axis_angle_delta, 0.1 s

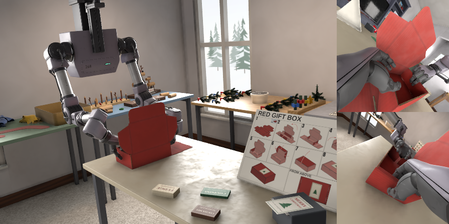R 470 -122 804, 3 16 -99, 5 99 16, 11, tips 15 35 123, 22 60 124, 5 61 123, -12 44 56, -28 40 51. L 476 81 836, -8 -98 -18, -99 10 -9, 45, tips 15 -17 124, 23 -77 126, 5 -77 126, -11 -40 66, -27 -38 60. Base. Camera 1822 -834 1366, -78 58 -23, 61 79 -9

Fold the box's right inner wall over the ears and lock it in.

right position: -0.3 -0.1 -1.0; rotation: 0.09 0.96 -0.28 1.4; gripper: 0.0; thumb: 0.2 0.8 -0.2; index: 0.0 -0.2 -0.1; middle: 0.0 -0.2 -0.1; ring: 0.0 -0.1 0.1; little: 0.0 0.0 0.0
left position: -0.2 0.0 -0.4; rotation: -0.03 1.00 0.06 0.4; gripper: 4.6; thumb: -0.2 0.2 0.0; index: 0.0 0.0 0.0; middle: 0.0 0.1 0.0; ring: 0.0 0.0 0.0; little: 0.0 0.1 0.0
base: 0.0 0.0 0.0
